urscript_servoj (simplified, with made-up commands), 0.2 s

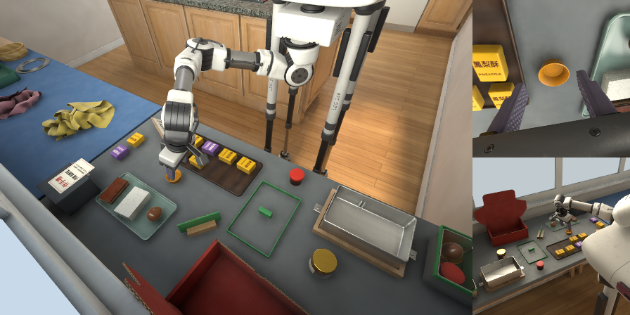R joints 54 105 -86 92 -90 101 -64, 785 -126 927, 6 -29 -95, 98 20 0, 62. Torso joints 536. Base. Camera 1029 301 1470, -51 -41 -75, -56 82 -7
servoj([0.9434, 1.8320, -1.5046, 1.6088, -1.5789, 1.7633, -1.1254])
rq_move(112)
set_torso([0.536])
set_base([0.000, 0.000, 0.0000])

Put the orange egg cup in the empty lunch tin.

servoj([0.9607, 1.8028, -1.5358, 1.5977, -1.6129, 1.7283, -1.1534])
set_base([0.000, 0.000, -0.0001])
